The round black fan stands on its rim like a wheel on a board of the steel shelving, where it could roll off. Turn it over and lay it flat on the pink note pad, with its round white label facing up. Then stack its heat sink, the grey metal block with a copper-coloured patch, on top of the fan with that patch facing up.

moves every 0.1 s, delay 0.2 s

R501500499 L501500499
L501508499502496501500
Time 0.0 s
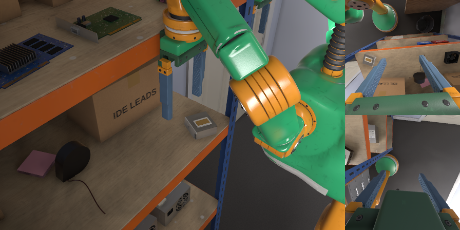C540 R565622496499600500563500578080e613575484 L506598378501600501437501422080e531563342

L500522498504490501500
L493535493506483502500
L484544486509477503500
L475548483511473503500e495542466
L469547483511473503497e497542473
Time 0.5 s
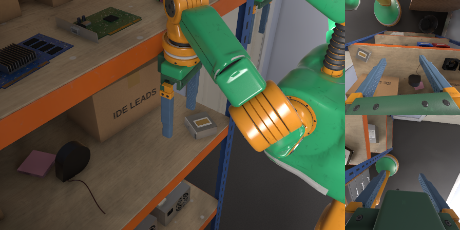C540 R565622497499600500563500578080e613575484 L503609377497600507453505412080e530568335

L465544486510472503500e501533481
L461540489510472504500
L458536492509471505500
L455532497509471505500
L451527505510471505500
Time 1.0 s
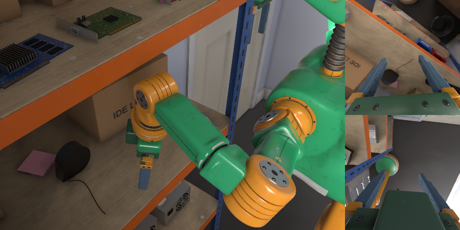C540 R565622496499600500563500578080e613575484 L484634370485596525502525403077e529588321

L449522514510470505500
L449515525509472505500
L453506535509475505500
L458500542509477505500e458557540
L465494544507481504500
